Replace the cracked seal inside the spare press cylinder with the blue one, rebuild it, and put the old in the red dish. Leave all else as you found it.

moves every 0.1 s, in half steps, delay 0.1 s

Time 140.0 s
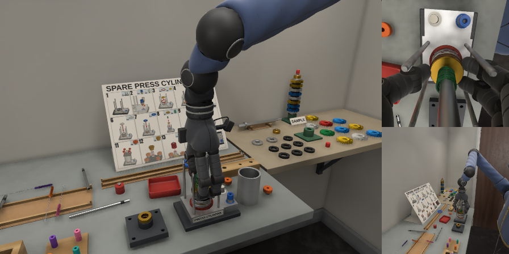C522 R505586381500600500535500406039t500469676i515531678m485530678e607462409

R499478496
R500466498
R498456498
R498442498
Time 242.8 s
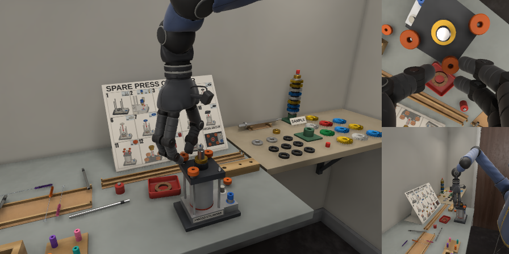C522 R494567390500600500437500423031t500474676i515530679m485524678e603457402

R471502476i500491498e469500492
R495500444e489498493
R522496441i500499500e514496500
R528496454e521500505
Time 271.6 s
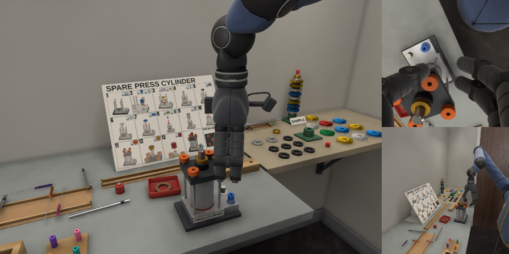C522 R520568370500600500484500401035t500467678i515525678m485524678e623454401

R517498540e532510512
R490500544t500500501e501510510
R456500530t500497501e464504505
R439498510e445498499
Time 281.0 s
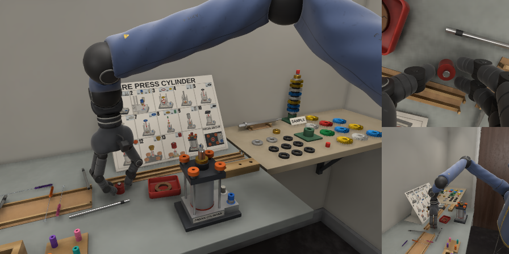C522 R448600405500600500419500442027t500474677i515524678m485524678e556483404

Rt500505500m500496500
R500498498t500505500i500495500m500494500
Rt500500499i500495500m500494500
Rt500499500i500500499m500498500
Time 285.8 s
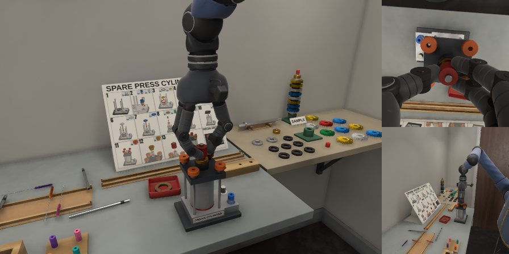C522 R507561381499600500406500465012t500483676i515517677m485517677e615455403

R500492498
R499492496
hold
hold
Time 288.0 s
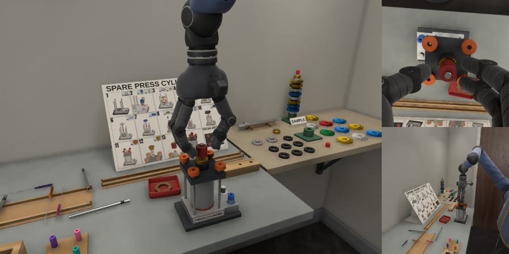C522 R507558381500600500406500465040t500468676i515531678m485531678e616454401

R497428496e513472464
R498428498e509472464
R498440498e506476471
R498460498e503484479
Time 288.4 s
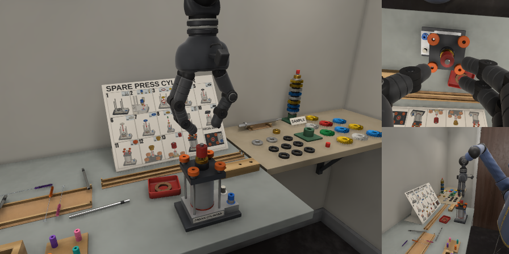C522 R507543381500600500406500465040t500468676i515531678m485531678e619447393

R500482498
hold
R497498496
hold
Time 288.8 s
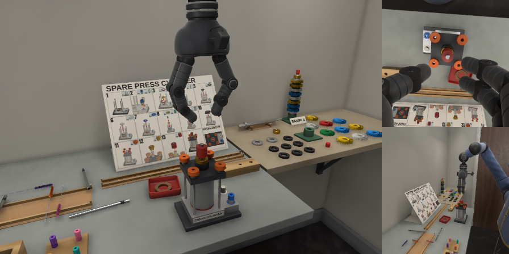C522 R507538381500600500406500465040t500468676i515531678m485531678e619445390

hold
hold
hold
hold
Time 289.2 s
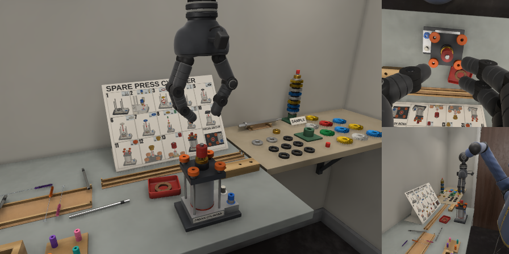C522 R507538381500600500406500465040t500468676i515531678m485531678e619445390

hold
hold
hold
hold
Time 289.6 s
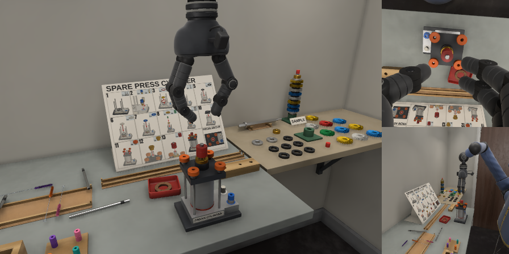C522 R507538381500600500406500465040t500468676i515531678m485531678e619445390

hold
hold
hold
hold
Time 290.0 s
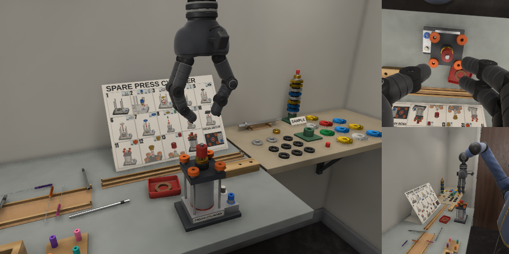C522 R507538381500600500406500465040t500468676i515531678m485531678e619445390

done
